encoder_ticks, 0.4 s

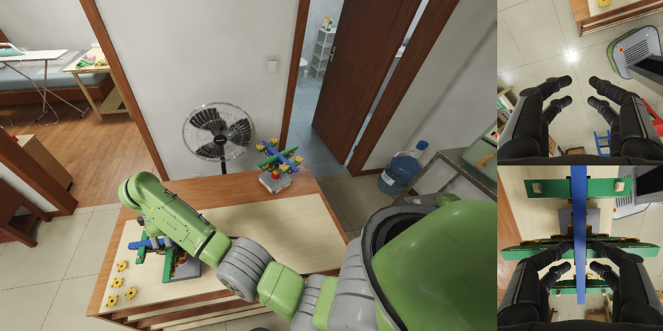R joints -34 8 61 40 126 141 -5, 492 80 1048, -1 1 -100, -96 28 1, 31, tips 19 -23 147, 18 24 146, -18 23 147, -18 -23 147. L joints 49 -23 78 58 62 -150 71, 338 490 1038, 0 0 -100, -53 -85 0, 25, tips 18 20 147, 18 -20 146, -18 -20 147, -18 20 147. Torso joints 837. Base. Head -25 45. Camera 107 -32 1687, 64 -30 -70, -42 -91 0
1666,2142,2746,2503,3479,3656,1989,31,19,-23,147,18,24,146,-18,23,147,-18,-23,147,2602,1788,2936,2712,2751,341,2858,25,18,20,147,18,-20,146,-18,-20,147,-18,20,147,837,0,0,2048,1763,2556

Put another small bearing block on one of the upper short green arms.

1703,2069,2862,2496,3416,3737,1889,32,19,-24,147,18,24,146,-18,24,147,-18,-24,147,2485,1793,2891,2684,2635,487,3037,25,18,20,147,18,-21,146,-18,-21,146,-18,21,146,837,0,0,2048,1764,2556
